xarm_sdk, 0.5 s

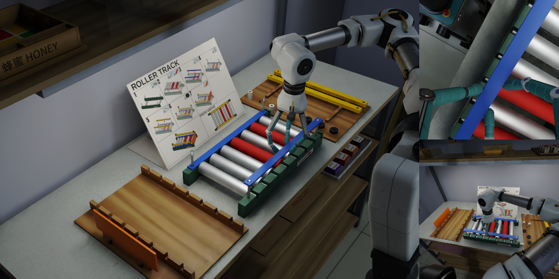R 420 -157 936, 1 1 -100, 100 -1 1, 37, tips 0 -17 200, 25 15 199, -25 15 199. Base. Camera -110 835 1815, 51 -61 -61, -77 -64 -1
arm.set_servo_cartesian([419.9, -156.5, 936.1, 179.6, -0.3, 89.4])
arm.set_gripper_position(181)
arm.move_thumb(0.0, -16.6, 200.3)
arm.move_index(25.3, 14.7, 199.0)
arm.move_middle(-25.2, 14.9, 199.1)
base.move(0.0, 0.0, 0.0)

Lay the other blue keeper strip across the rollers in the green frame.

arm.set_servo_cartesian([419.9, -156.6, 887.9, 180.4, -0.4, 89.4])
arm.set_gripper_position(109)
arm.move_thumb(0.0, -11.7, 198.8)
arm.move_index(23.7, 11.3, 198.4)
arm.move_middle(-23.2, 11.1, 198.4)
base.move(0.0, -0.2, 0.0)
